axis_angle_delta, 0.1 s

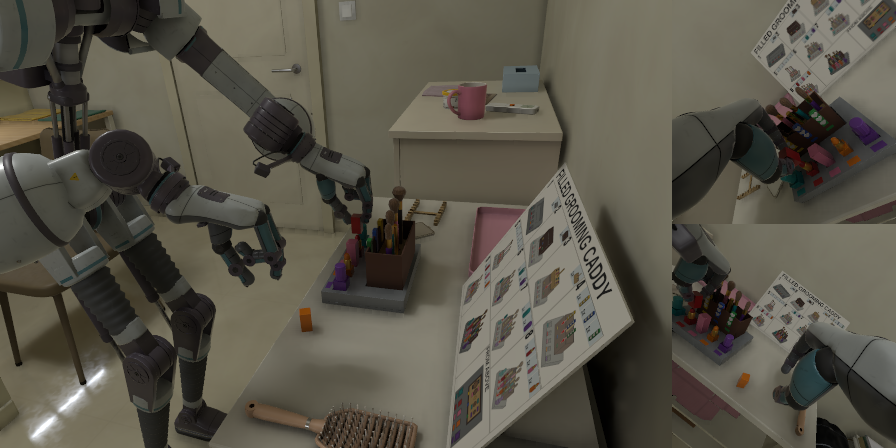R 531 -253 153, 22 4 -97, 96 17 22, 13, tips 22 34 154, 23 82 154, 9 54 93. L 604 35 123, 15 25 -96, -99 -3 -16, 5, tips 22 -40 153, 24 -76 155, 9 -56 79. Base. Camera 864 -794 528, -31 84 -44, 95 31 -7

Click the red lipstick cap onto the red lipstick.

right gripper: 1.4; thumb: 0.0 -0.1 0.0; index: -0.1 0.1 0.0; middle: 0.0 0.0 0.0
left position: -0.1 0.0 -0.2; rotation: 0.65 -0.27 -0.71 0.7; gripper: 0.0; thumb: 0.2 -1.2 -0.3; index: 0.1 1.1 -0.4; middle: 0.0 0.0 0.0
base: 0.0 0.0 0.0
